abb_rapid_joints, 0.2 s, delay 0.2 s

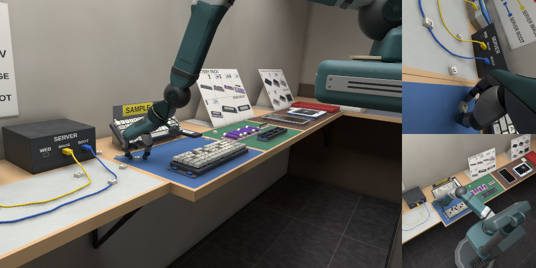R joints -19 66 95 -22 -31, 632 191 835, 23 -25 -94, 73 68 0, 16, tips 15 25 125, 15 68 125, 7 44 74. Torso joints 770. Camera -23 775 1138, 56 -79 -25, -80 -59 6
MoveAbsJ [-18.9,65.7,95.1,-22.1,-31.1], vmax, fine, tool0;
g_MoveTo 16.1;
Set_thumb [14.9,25.1,124.9];
Set_index [15.5,68.3,125.4];
Set_middle [6.8,44.1,73.8];
Set_torso [770.1];

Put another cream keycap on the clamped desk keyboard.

MoveAbsJ [-18.9,66.0,95.2,-22.9,-31.2], vmax, fine, tool0;
g_MoveTo 4.4;
Set_thumb [15.0,34.7,124.5];
Set_index [15.5,61.4,125.5];
Set_middle [6.8,44.1,73.9];
